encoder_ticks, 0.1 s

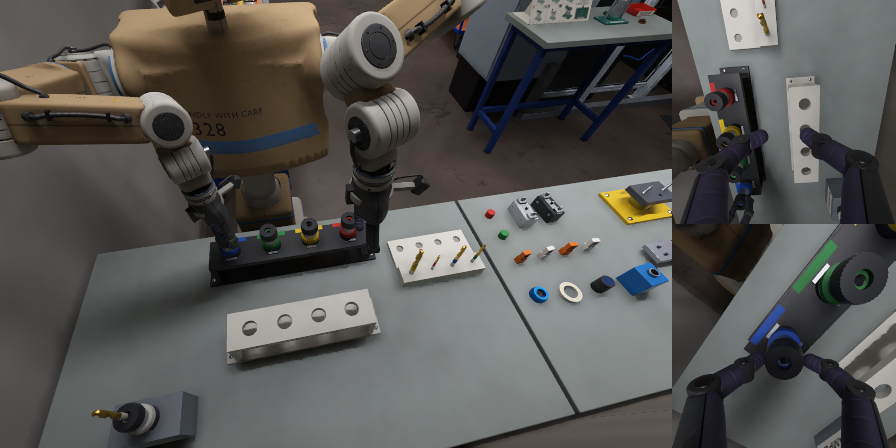R joints 112 4 -101 119 -72 14 167, 274 -75 153, 0 0 -100, 79 62 0, 40, tips 0 -28 146, 0 28 146. L joints 135 16 -123 88 -74 43 -26, 417 210 291, 0 0 -100, 100 -3 0, 33, tips 0 25 146, 0 -25 147. Torso joints 547. Base. Camera 702 96 738, -58 13 -81, 19 98 2
3323,2090,903,3400,1232,2209,3954,40,0,-28,146,0,28,146,3588,2233,649,3054,1209,2533,1755,33,0,25,146,0,-25,147,547,0,0,2048

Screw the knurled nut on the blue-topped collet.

3323,2090,902,3400,1232,2208,3953,48,0,-33,146,0,33,146,3589,2233,650,3055,1209,2533,1755,34,0,26,146,0,-26,147,547,0,0,2048
